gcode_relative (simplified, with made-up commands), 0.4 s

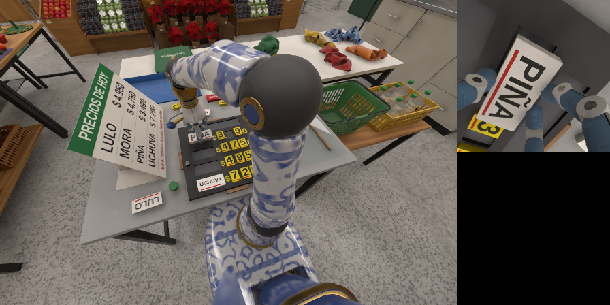R 443 122 57, 5 -4 -100, 100 -1 5, 36, tips 0 -47 147, 13 8 149, -13 8 149. Base. Camera 7 130 533, 52 -17 -84, -30 -95 0

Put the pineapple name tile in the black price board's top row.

G91 G1 X-1.3 Y1.2 Z-2.4 A0.0 B0.0 C0.0 S21.8
